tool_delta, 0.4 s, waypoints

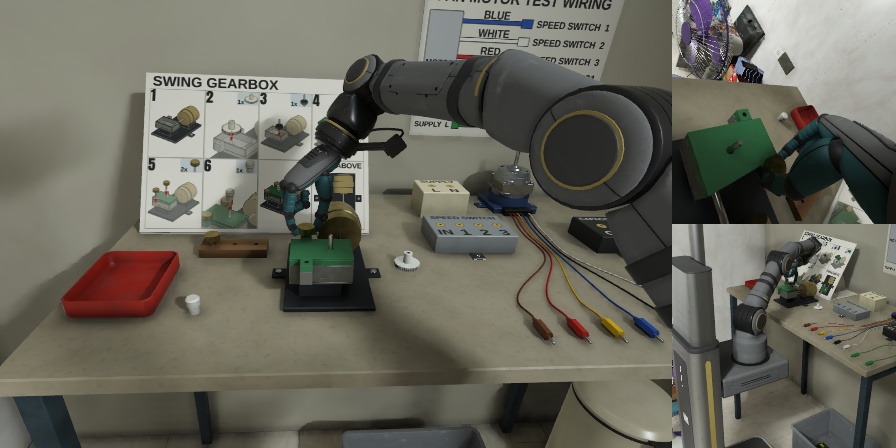R -34 239 499, 0 100 1, -87 0 -49, 11, tips 14 22 104, 13 54 105, 6 37 53. Base. Camera 1179, 2 42 91, 100 -4 0

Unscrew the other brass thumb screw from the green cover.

R500498500500501492489t500513497i503487496m500500500 B500500500
